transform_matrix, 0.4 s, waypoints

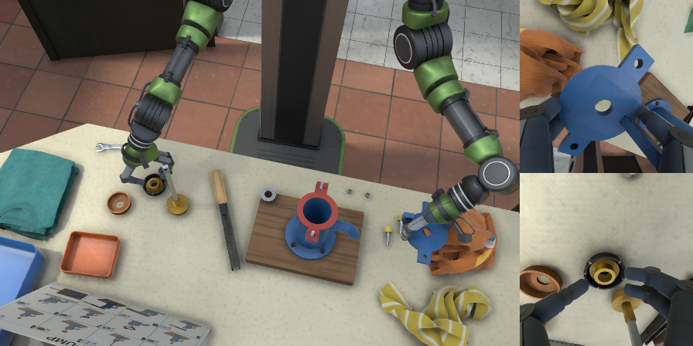R 476 -327 35, 14 15 -98, -60 80 4, 43, tips 0 -31 131, 12 30 132, -12 28 131. L 551 370 160, 12 -17 -98, 48 -85 20, 66, tips 0 43 143, 12 -41 145, -12 -38 145. Camera 1038 64 1277, -45 -8 -89, -18 98 1
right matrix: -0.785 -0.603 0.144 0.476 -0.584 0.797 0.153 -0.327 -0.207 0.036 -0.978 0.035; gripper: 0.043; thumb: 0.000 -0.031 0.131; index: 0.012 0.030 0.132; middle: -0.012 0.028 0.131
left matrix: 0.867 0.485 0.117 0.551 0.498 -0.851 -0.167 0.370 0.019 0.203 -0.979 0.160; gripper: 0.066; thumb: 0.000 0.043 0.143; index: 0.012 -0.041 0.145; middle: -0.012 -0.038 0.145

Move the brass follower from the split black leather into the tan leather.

right matrix: -0.778 -0.628 0.001 0.475 -0.625 0.774 0.099 -0.326 -0.063 0.076 -0.995 0.034; gripper: 0.037; thumb: 0.000 -0.027 0.129; index: 0.012 0.029 0.130; middle: -0.012 0.025 0.130
left matrix: 0.867 0.484 0.118 0.551 0.498 -0.851 -0.167 0.370 0.020 0.204 -0.979 0.163; gripper: 0.051; thumb: 0.000 0.014 0.137; index: 0.012 -0.021 0.143; middle: -0.012 -0.023 0.143
